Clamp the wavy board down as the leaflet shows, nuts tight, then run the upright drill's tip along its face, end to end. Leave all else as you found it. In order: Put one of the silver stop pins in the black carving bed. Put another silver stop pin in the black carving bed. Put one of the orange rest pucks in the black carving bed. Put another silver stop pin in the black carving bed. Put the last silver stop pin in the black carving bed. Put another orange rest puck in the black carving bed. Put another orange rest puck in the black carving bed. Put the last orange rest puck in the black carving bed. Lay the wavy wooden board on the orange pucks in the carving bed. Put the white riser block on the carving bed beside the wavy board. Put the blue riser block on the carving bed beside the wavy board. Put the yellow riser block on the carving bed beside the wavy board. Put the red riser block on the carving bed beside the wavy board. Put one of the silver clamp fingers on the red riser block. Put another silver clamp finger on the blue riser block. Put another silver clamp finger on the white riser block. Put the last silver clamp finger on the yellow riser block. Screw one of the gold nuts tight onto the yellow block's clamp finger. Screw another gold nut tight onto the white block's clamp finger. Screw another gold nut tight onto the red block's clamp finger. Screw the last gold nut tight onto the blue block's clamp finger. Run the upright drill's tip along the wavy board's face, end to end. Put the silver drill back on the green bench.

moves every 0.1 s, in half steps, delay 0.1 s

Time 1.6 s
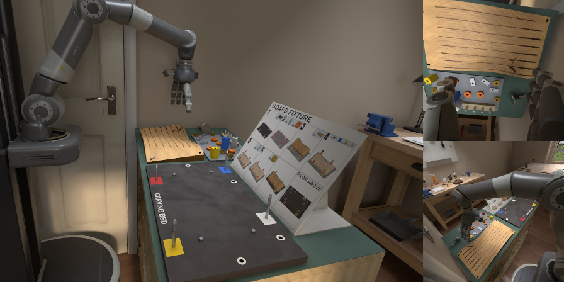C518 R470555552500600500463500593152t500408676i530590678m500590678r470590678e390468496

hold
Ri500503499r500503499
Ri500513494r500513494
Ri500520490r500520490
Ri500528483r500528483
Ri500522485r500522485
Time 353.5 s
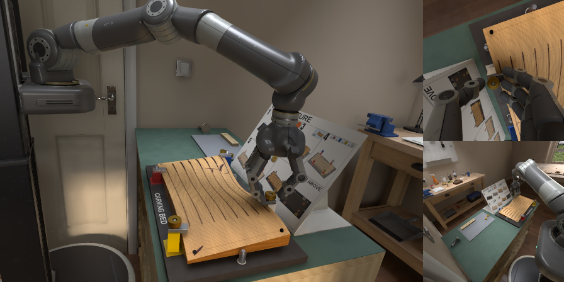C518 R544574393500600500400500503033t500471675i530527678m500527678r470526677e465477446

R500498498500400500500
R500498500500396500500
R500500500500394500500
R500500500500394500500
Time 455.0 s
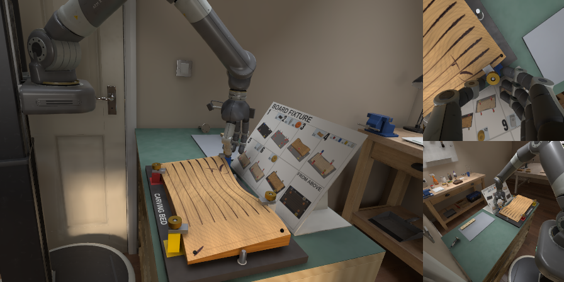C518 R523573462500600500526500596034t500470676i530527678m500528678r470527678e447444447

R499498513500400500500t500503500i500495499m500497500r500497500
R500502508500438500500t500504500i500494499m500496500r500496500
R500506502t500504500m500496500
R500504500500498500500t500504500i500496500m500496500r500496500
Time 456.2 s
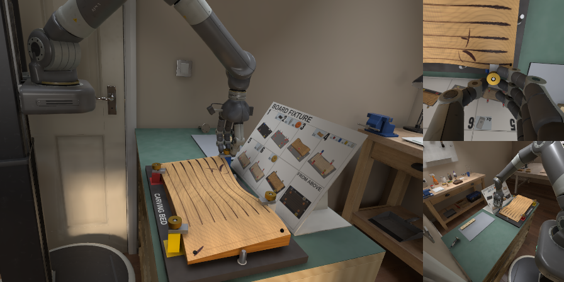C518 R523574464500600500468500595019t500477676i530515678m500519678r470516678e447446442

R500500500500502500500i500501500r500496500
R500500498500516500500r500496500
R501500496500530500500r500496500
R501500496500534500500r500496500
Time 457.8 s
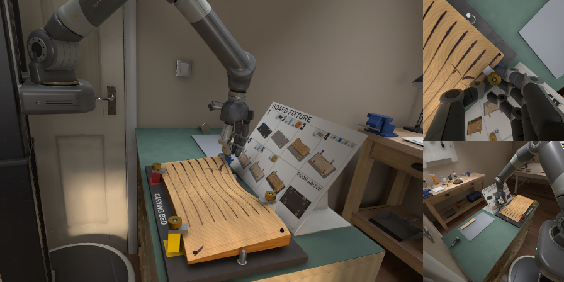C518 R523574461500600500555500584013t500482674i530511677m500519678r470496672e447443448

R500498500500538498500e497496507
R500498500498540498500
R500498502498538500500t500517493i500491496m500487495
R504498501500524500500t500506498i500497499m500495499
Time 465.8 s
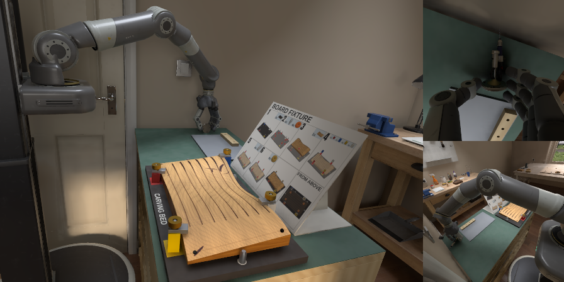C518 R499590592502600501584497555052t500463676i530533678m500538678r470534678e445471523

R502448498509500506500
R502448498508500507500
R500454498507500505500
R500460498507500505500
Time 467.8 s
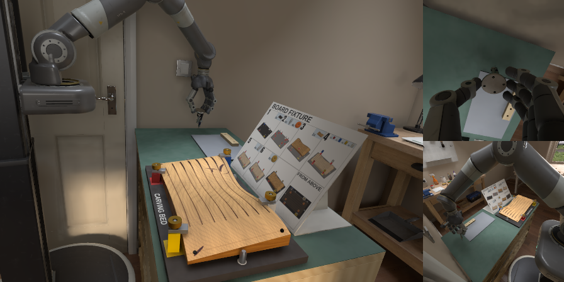C518 R487564577499600507584497553052t500463676i530533678m500538678r470533678e438442505

R443498440470512486500
R442498438469512486500t500503499m500495499
R444500438468512484500t500506499i500498500m500494499r500498500
R444500438468512484500t500507499m500493499
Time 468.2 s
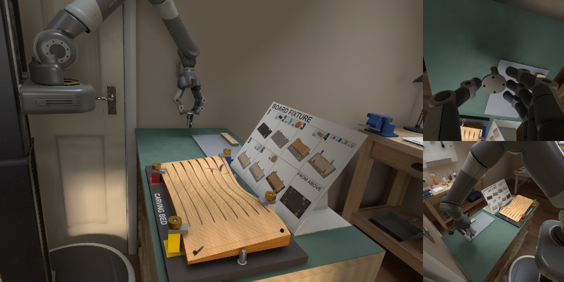C518 R475564563509599488588498547052t500462676i530534678m500538678r470534678e424433508

R443500440469512486500
R445500440467512488500m500494499
R449500443469512488500t500504500
R455502450471510490500t500502500i500501500m500495499r500501500
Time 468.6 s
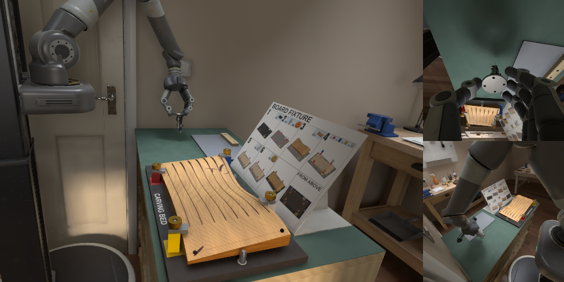C518 R464564550517593468592497540051t500464676i530532678m500538678r470532678e413430514

R466508462478508492500
R479516476485504497500t500502499r500502500
R492520489492502500500t500501499i500501500m500496499
R498520498i500501500
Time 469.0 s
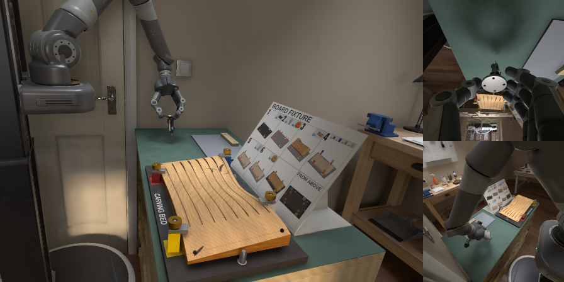C518 R455565539520585451594498534052t500463676i530532678m500538678r470533678e409431519

R498518500t500502500m500495499
R500516500t500505499i500499500m500494499r500499500
Rt500507499i500498500m500493499r500498500
Rt500508499
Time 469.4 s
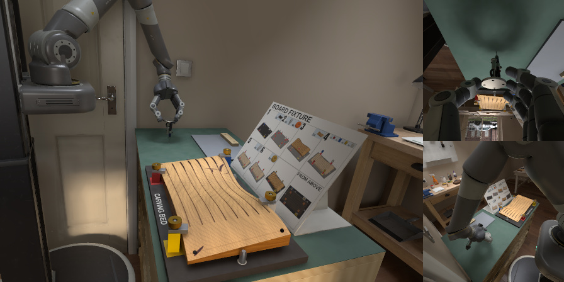C518 R454570539520584449594498534052t500462676i530533678m500537678r470534678e411433521

Rt500506499
Rt500504499m500494499
R500502500t500502500i500501500m500495499r500501500
Ri500502500
R500500500502500500500t500501500m500496499r500502500
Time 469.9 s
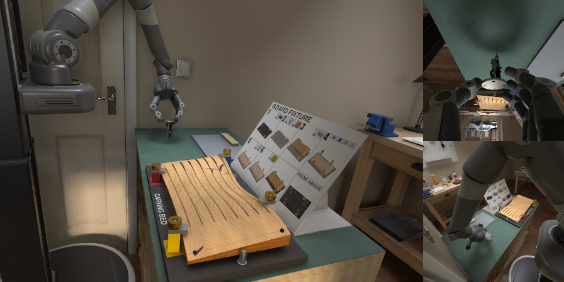C518 R454570539520584449594498534051t500463676i530531678m500538678r470532678e411434522

R502500498515500503500
R501500496528500508500i500501500m500496500
R501496494533500512500t500503500m500495500
R501496496535500513500t500504499i500499500m500494499r500499500
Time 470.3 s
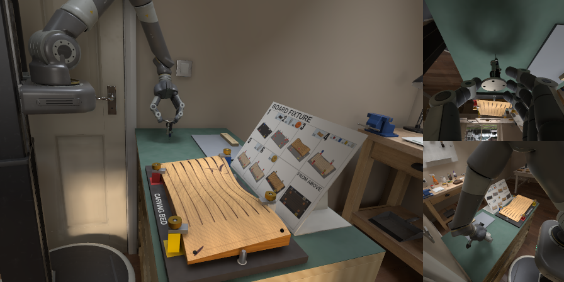C518 R455570539517589458594497534052t500462676i530533678m500538678r470534678e411430516

R501498496535500513500t500505499m500494499
R501498494535502513500t500504499m500495499
R503498493535502513500e520480428
R503498495533500510500t500503499
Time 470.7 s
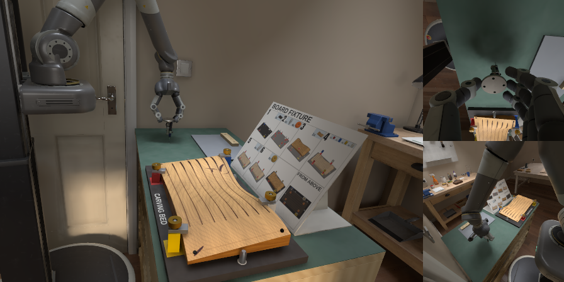C518 R454570539509598482594498533051t500463676i530533678m500538678r470533678e413423502

R503498495520500506500i500501500m500496499
Rt500502500r500501500
hold
R500500502t500503499m500494499r500501500
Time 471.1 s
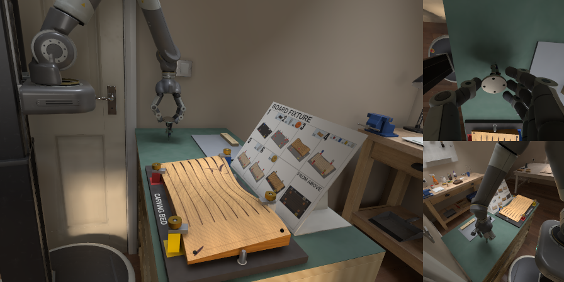C518 R455569538504600497595497532052t500463676i530533678m500538678r470533678e416421493

R500500500502500502500t500505499i500499500r500499500
R500500500507500503500
R500502500511500504500
R498502502515500505500
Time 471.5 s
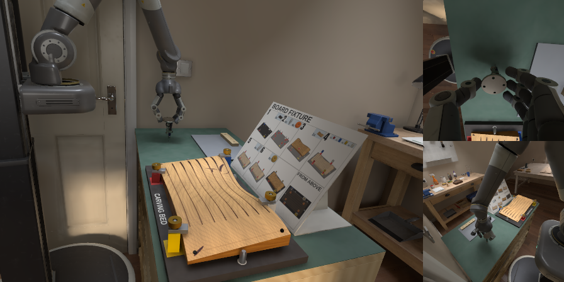C518 R455570538503600499595498532052t500463676i530533678m500538678r470533678e417421492

R498500502518500507500
R500500500513500503500t500503500m500495500
Ri500501500m500496500r500501500
hold
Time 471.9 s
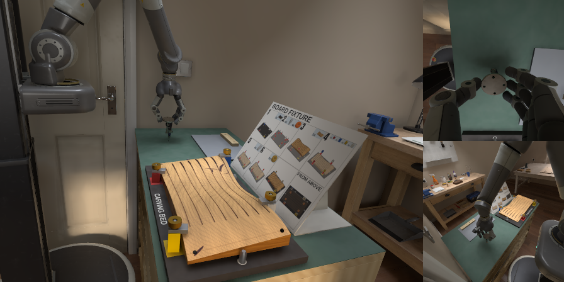C518 R455570539499600510595497532052t500463676i530532678m500538678r470533678e419421486

R498500502t500502499
Rt500504499i500499500m500494499r500499500
Rt500513497i500495499m500489498r500495499
Rt500524493i500489497m500484496r500489497
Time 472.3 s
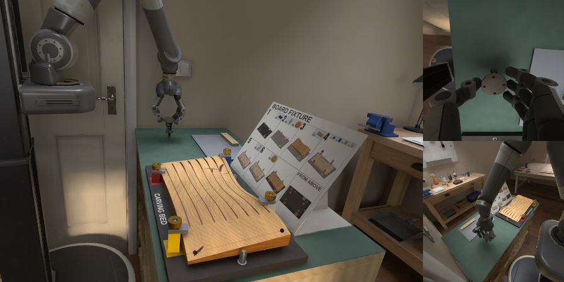C518 R455570539499599510595497532052t500463676i530533678m500538679r470534678e419421486

Rt500530490i500487496m500480495r500486496
R500496500t500527490m500477494
R500476500t500526490i500493498m500471493r500488497
R500454500t500526491i500494499
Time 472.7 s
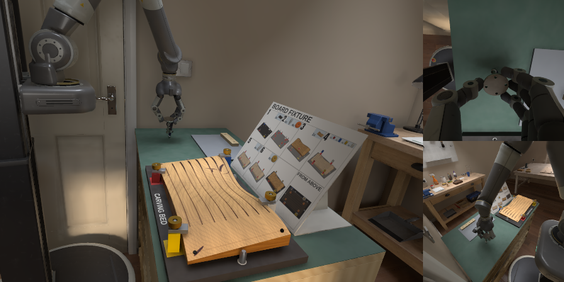C518 R454570539499599510595497532049t500468675i530523675m500541678r470528676e419421486

R500434498
R502420498
R504410491
R510410478
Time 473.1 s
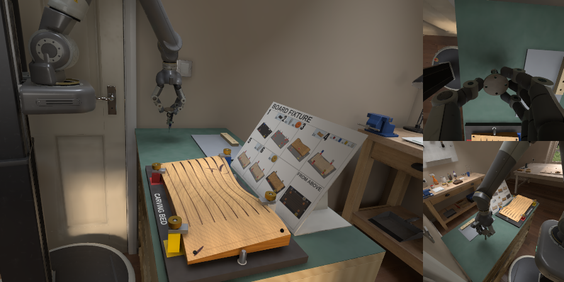C518 R455556539500599511595497532049t500468675i530522675m500540678r470527676e409415481

R519432453498510502500
R530462428496522501500
R537486413496526501500
R538496406496524501500
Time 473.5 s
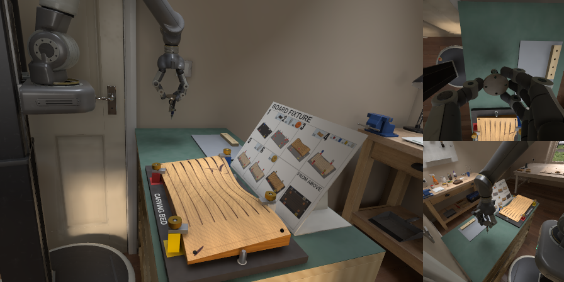C518 R459541529501600510597497524049t500468675i530522675m500540678r470527676e397411475

R540500406496524501500
R540500406496524499500
R540500406496524499500
R539500404496524499500
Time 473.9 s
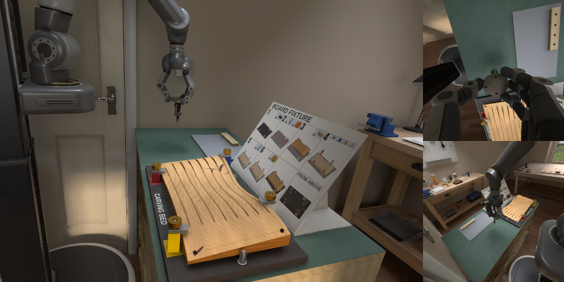C518 R466541511502600508600498508049t500468675i530522675m500540678r470527676e396410471

R539500404496524501500
R540500406496524501500
R540500408496524499500
R540498408496524499500
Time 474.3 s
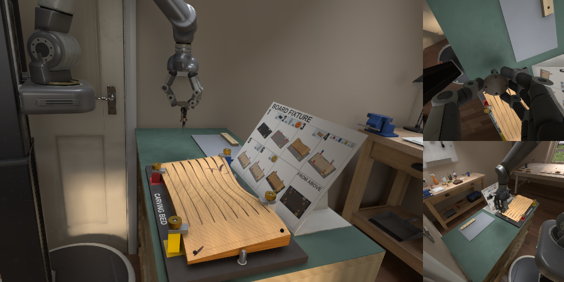C518 R476541487503600505599498487049t500468675i530522675m500540679r470527676e398411468

R538498406496524501500
R539500404496524501500e530510475
R540500406494524501500e531510473
R538500406496524501500
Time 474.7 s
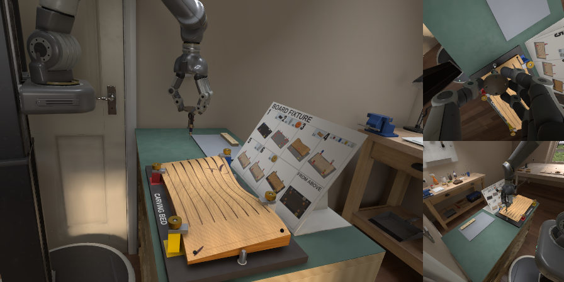C518 R485541467503600502595498469049t500468675i530522675m500540678r470527676e404412464

R540500408496524499500
R540500406496524499500
R540500406496524501500
R540498406496524501500
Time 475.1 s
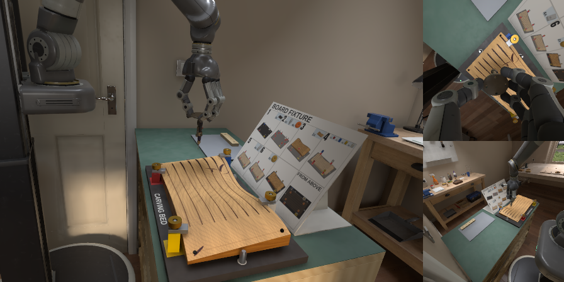C518 R494541446502600499588497452049t500468675i530522675m500540678r470527676e412416458

R540498406496524501500
R538500406496524501500
R540500406496524501500
R540500406496524501500
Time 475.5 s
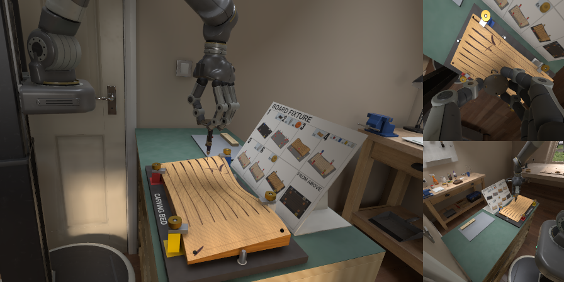C518 R502541425500600497577498437049t500468675i530522675m500540678r470527676e421421452

R540500408496522501500
R540500406496524501500
R540500406498524502500e544548458
R540500406498524502500e544554454
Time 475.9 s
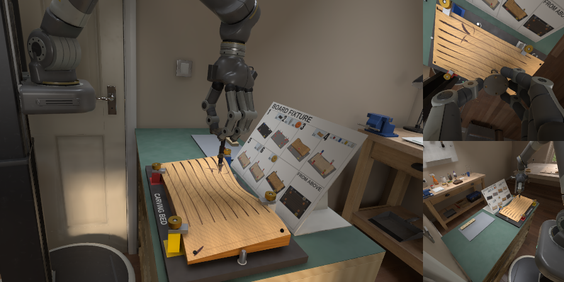C518 R511541404498600495564497424049t500468675i530522675m500540679r470527676e432430445

R540500406496524501500e544558456
R540500408496524501500
R537500413496522501500
R535500415498520500500
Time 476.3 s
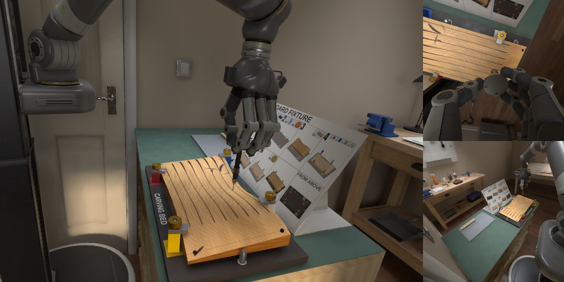C518 R520541383494600494549498413049t500468675i530522675m500540679r470527676e442443435

R533510424498520500500
R528524431496520503500
R522542450498514500500
R514558469
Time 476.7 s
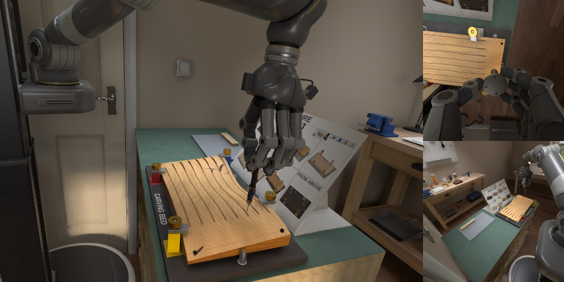C518 R527543366491599494535497406049t500468675i530522675m500540679r470527676e451464425

R505544485
R502518498
hold
hold
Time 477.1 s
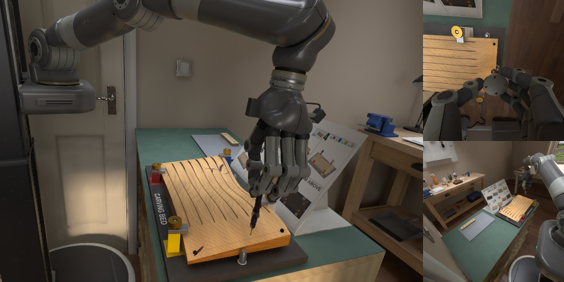C518 R529552362492599494532497405049t500468675i530522675m500540679r470527676e453473421

Rt500525491m500470492
hold
hold
R498510502495500497500
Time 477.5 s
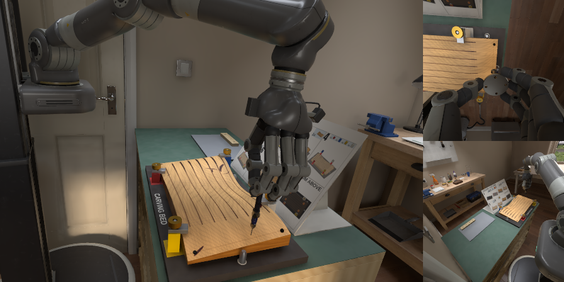C518 R529552362492599494533497406049t500468675i530522675m500540678r470527676e453472421

R497520505492500493500
R497518507
R500510502
R500508498
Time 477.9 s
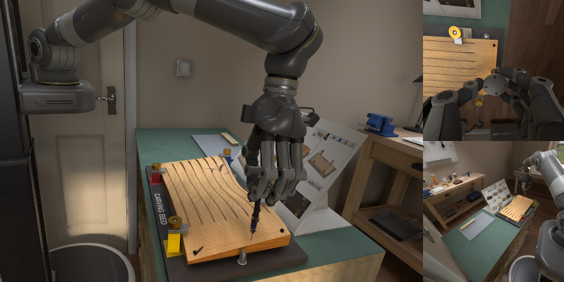C518 R529556363495599491532493406049t500468675i530522675m500540678r470527676e452467424

R500508498
hold
hold
hold
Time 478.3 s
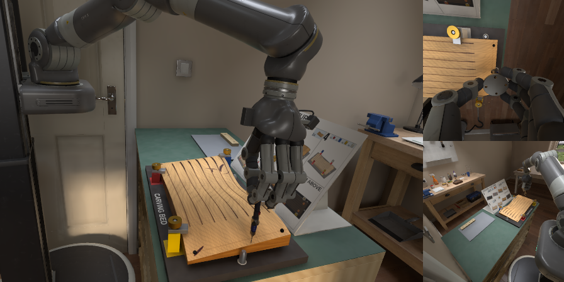C518 R529557363495599491532493406049t500468675i530522675m500540678r470527676e452467423

R497498507
R495496513
R492494522
R491492526
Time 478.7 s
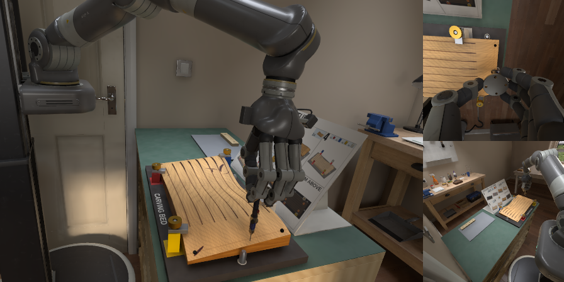C518 R528556364495599490533493406049t500468675i530522675m500540678r470527676e452465424

R488490533
R488492539
R486492542
R487494537
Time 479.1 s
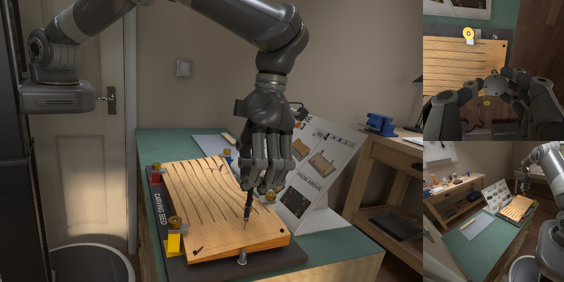C518 R526554372495599490533492406049t500468675i530522675m500540678r470527676e450457429

R490498529
R492500520
R496500511
hold
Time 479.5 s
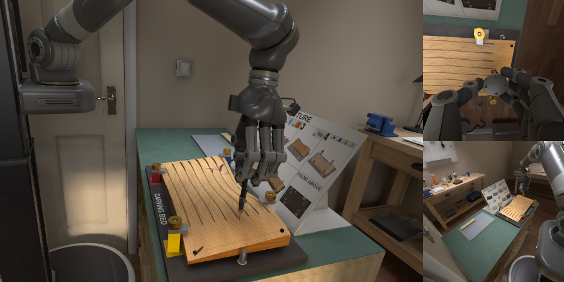C518 R524554377495599490532492406049t500468675i530522675m500540678r470527676e448452433

hold
hold
R497500507
R495500515
R491500526
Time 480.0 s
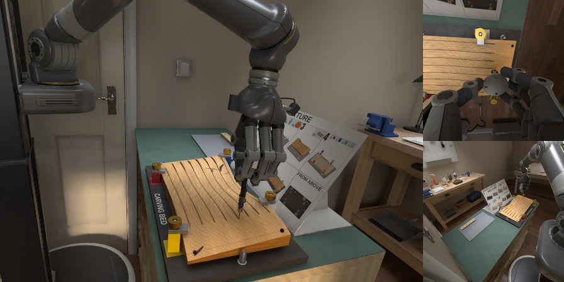C518 R524554378495599490532492406049t500468675i530522675m500540678r470527676e448451434

R490500533
R489502535
R485502538
R486504542
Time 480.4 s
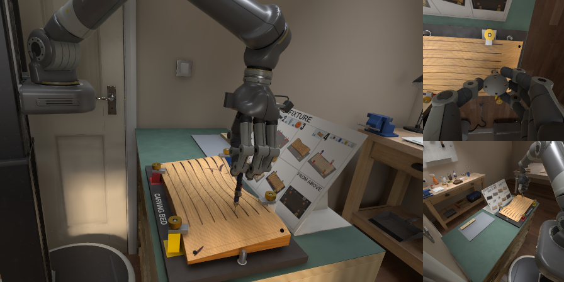C518 R522553384495599490532492406049t500468675i530522675m500540678r470527676e446447437

R486504542e486478513
R486506542
R486506540
R486506542
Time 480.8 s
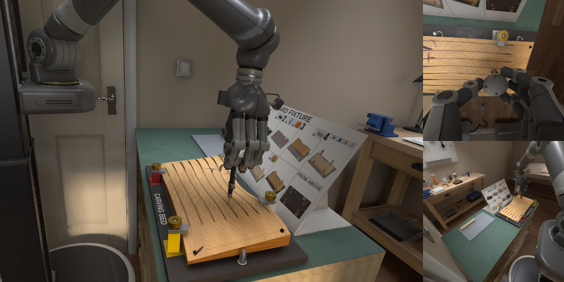C518 R519554392495599490532492406049t500468675i530522675m500540678r470527676e443441442

R486508542
R486508540
R486508540
R486510540
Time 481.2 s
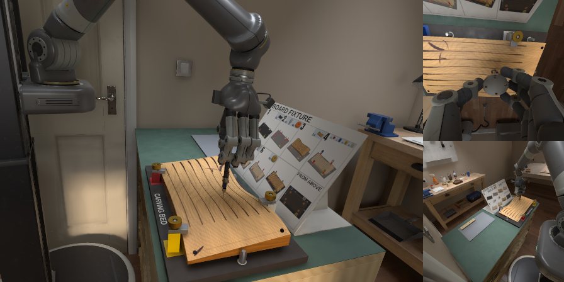C518 R515555402495599490533492406049t500468675i530522675m500540678r470527676e441438446

R486510542
R486508540
R486508540
R486508540
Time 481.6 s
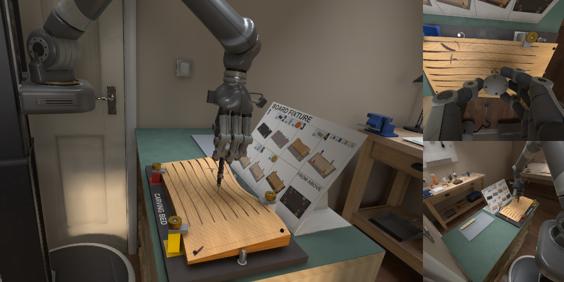C518 R512557411495599490533492406049t500468675i530522675m500540678r470527676e439434451

R486508542
R486506542
R486504540
R486502540t500525492i500496499m500470491
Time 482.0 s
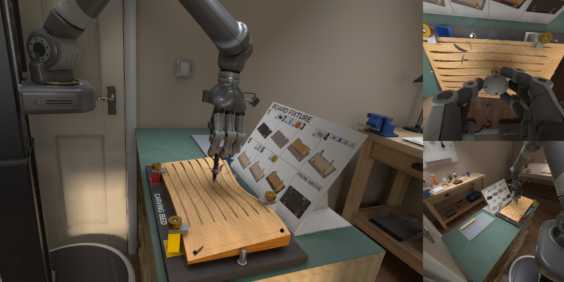C518 R509558420495599490532492406049t500468675i530522675m500540678r470527676e437432455

R486502542
R486500542
R486500540
R486498540
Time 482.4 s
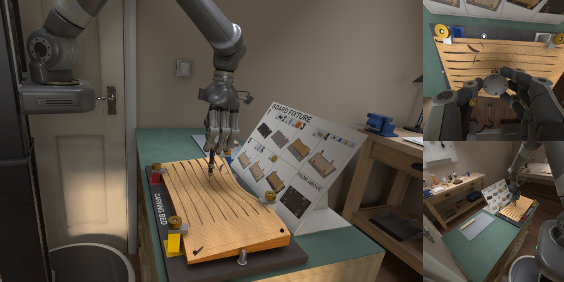C518 R506558429495599490532492406049t500467675i530522675m500539678r470526676e434429459

R486496540
R486496542
R486494542
R486494542e485490507
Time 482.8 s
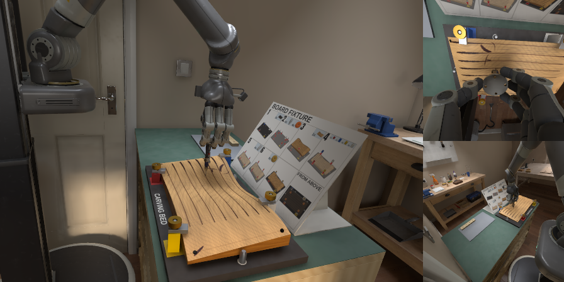C518 R503557438495599490532492406049t500467676i530521675m500539678r470526676e431426463

R486494540
R488494539r500491498
R488494541
R486496542
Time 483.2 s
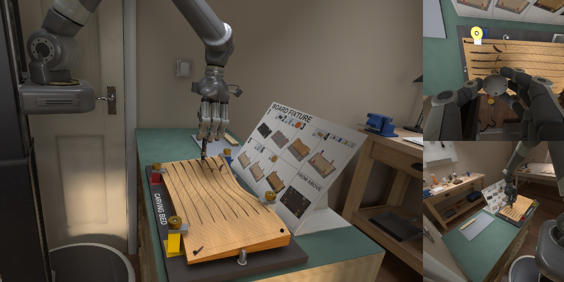C518 R500556446495599490532492406049t500467676i530521675m500539678r470526676e428424466

R486498540
R486500540
R486502542
R486504542
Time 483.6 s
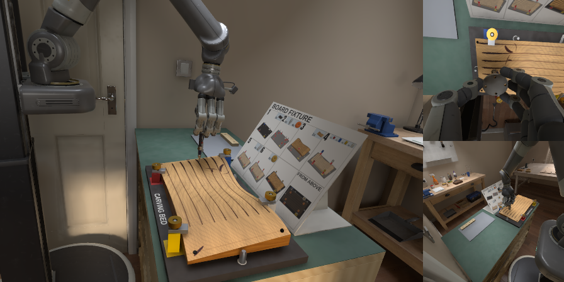C518 R497555455495599490532492406049t500467676i530521675m500539678r470526676e425422469

R488506539
R487510537
R488512533
R491512526
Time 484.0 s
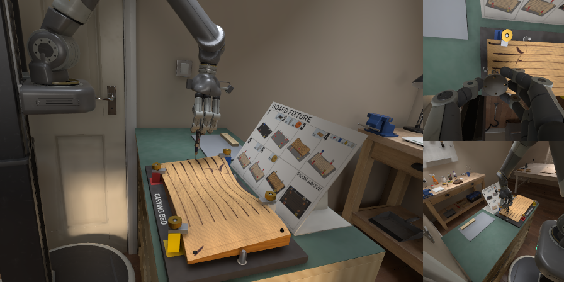C518 R494556464495599490532492406049t500467676i530522675m500539678r470526676e424422472

R495510517
R498506509
hold
hold
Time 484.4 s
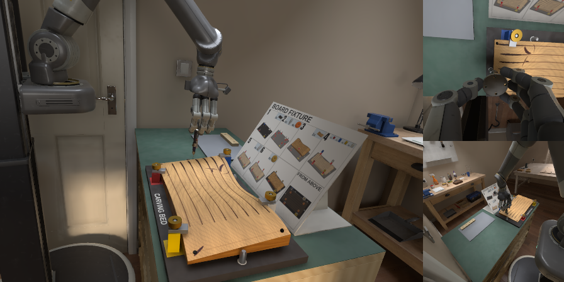C518 R492558469495599490532493406049t500467676i530522675m500539678r470526676e424422474

hold
R502478498
R500458502500498498500
R498462521502490498500
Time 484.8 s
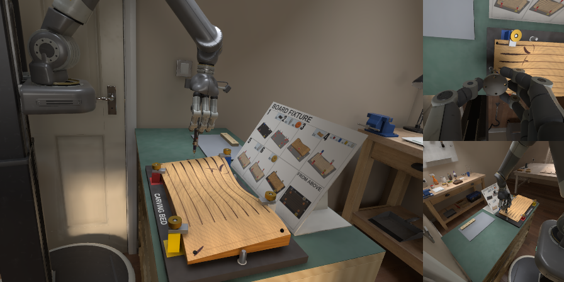C518 R492556469495599491532493406049t500467676i530522675m500539678r470526676e423421474

R493478544504482497500
R493492565503472495500
R491498575503466493500
R492498577505464493500
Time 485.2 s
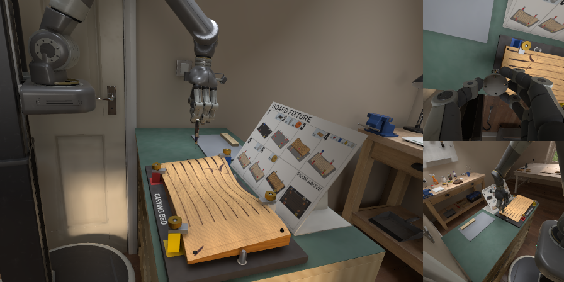C518 R491551480500600492548493412049t500467676i530522675m500539678r470526677e417418475

R493500575507464494500
R499500572507464494500
R500498569507464494500
R500498567507464494500
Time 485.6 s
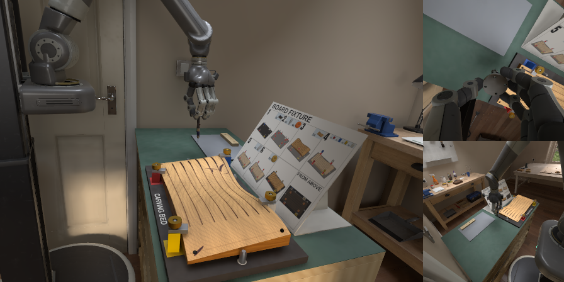C518 R490551496506600497570494428049t500467676i530522675m500539678r470526677e414417477

R501500565509464494500
R503500565509464496500
R507498564509464496500
R508500566509466496500
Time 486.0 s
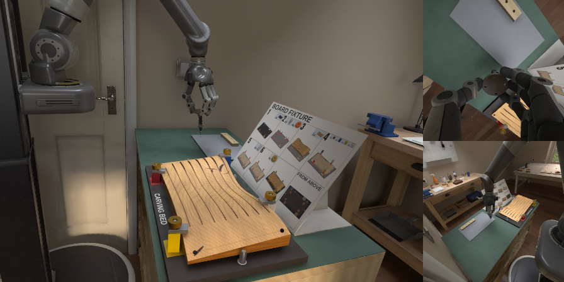C518 R491550511509599505587495450049t500467676i530522675m500539678r470526677e415417478

R506500568508466498500e522510496
R506500570508464498500
R507500572510464498500
R506500576510464500500
